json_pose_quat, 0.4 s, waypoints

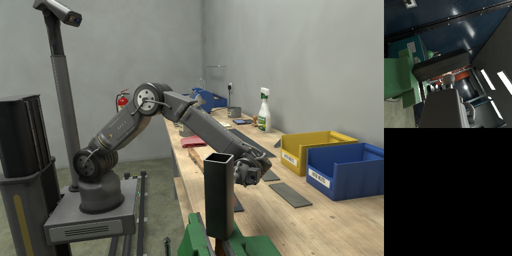R 417 -448 201, -57 -78 23, 13 19 97, 40. Base. Camera 282 -891 425, 14 96 -24, 99 -15 -4
{"arm": {"position": [0.417, -0.448, 0.201], "rotation": [0.748, 0.588, -0.195, -0.240], "gripper": 0.040}, "base": [0.000, 0.000, 0.000]}

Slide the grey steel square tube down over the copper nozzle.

{"arm": {"position": [0.448, -0.405, 0.220], "rotation": [0.748, 0.587, -0.194, -0.241]}}
